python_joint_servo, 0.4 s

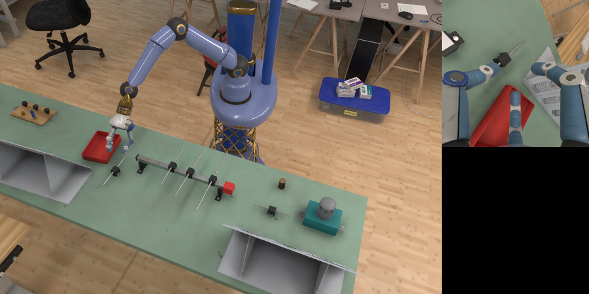R joints 80 46 34 90 19 17 0, 508 -480 114, 66 -19 -73, 9 -94 33, 54, tips 0 -34 146, 30 18 147, -31 18 147. Torso joints 510. Base. Camera 1473 52 1249, -67 -6 -74, -10 100 1
arm.servo_j([1.397, 0.797, 0.601, 1.576, 0.325, 0.303, -0.004])
arm.gripper.move(0.054)
arm.move_thumb(0.000, -0.034, 0.146)
arm.move_index(0.030, 0.018, 0.147)
arm.move_middle(-0.031, 0.018, 0.147)
torso.move(0.510)
base.move(0.000, 0.000, 0.000)

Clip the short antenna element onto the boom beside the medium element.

arm.servo_j([1.367, 0.877, 0.584, 1.517, 0.313, 0.278, -0.019])
arm.move_thumb(0.000, -0.035, 0.146)
arm.move_index(0.031, 0.018, 0.147)
